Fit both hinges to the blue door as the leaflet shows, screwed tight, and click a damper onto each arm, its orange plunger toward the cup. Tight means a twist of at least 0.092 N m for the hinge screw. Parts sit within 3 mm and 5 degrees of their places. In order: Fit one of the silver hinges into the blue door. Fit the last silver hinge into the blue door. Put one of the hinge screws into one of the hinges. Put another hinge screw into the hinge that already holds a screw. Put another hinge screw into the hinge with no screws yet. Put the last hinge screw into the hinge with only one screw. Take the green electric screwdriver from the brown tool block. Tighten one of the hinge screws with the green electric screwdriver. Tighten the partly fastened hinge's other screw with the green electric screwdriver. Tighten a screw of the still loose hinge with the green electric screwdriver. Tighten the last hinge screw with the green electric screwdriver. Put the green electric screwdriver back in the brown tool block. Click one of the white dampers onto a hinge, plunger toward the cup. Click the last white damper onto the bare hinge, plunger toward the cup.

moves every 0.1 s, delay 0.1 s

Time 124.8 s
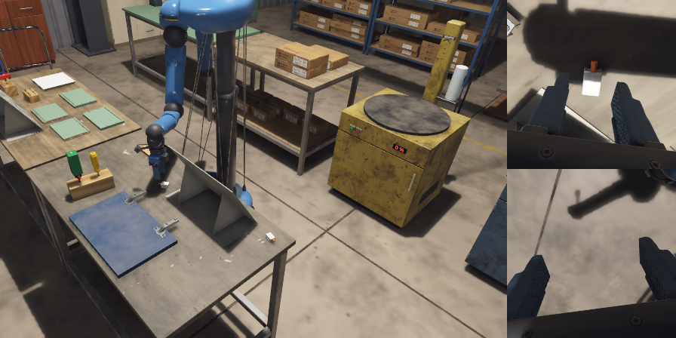C536 R430784923500600500479500402094e435735844 L405775611500600500517500599045e411729689

hold
hold
hold
L506504499
L512510498
L510515498
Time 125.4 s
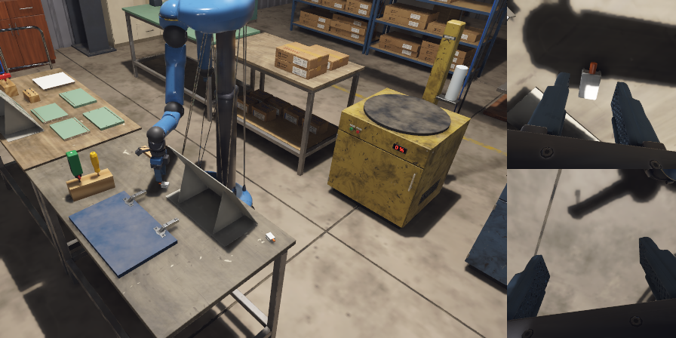C536 R430784923500600500479500402094e435735844 L407778611500600500513500599045e412730690

L505518499
L502518500
L500515500
L500508500
hold
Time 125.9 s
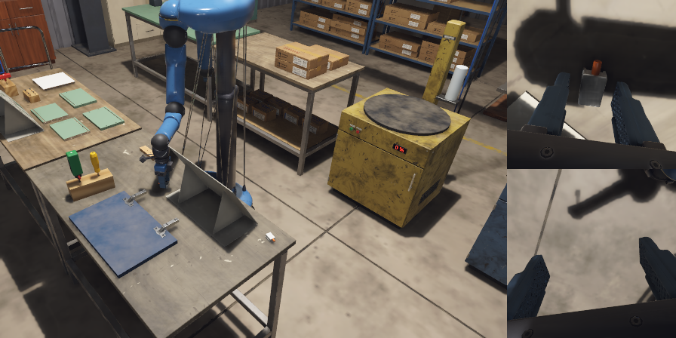C536 R430784923500600500479500402094e435735844 L410787610500600500513500599045e413730690

hold
L500500500500501500460
L500500500500501500460
L500499500500500500460
hold
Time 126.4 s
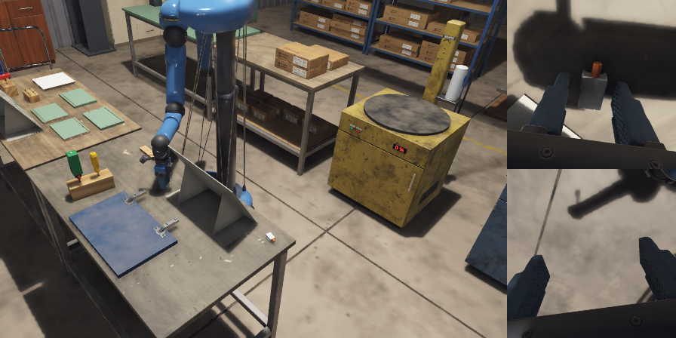C536 R430784923500600500479500402094e435735844 L410787610500600500514500599044e413730690

L500500500500500500463
hold
hold
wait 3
L499489500500496500500
L497477498500492500500
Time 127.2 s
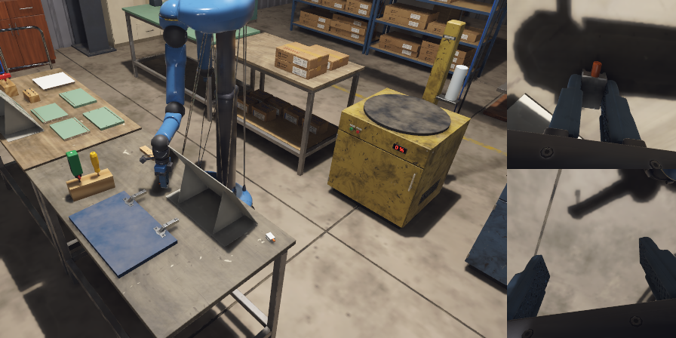C536 R430784923500600500479500402094e435735844 L410787610500600500514500599023e413730690

L488472491500484500500
L478472482500476500500
L469478469500468500500
L464485459500464500500
L464489456500464500500
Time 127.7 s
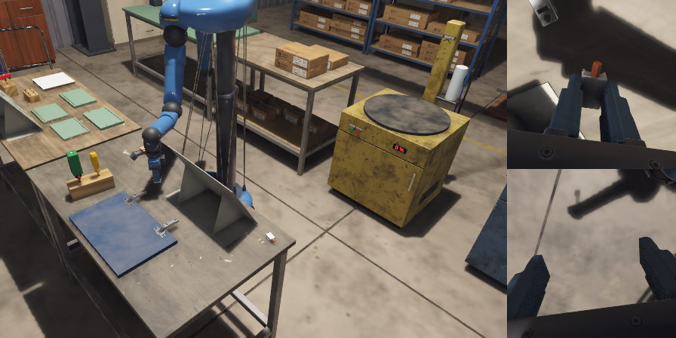C536 R430784924500600500479500402094e435735844 L399774600500600500470500595023e407723676

L468492460500468500500
L478499473499476500500
L488505486499485500500
L496505495499493501500
L499502499
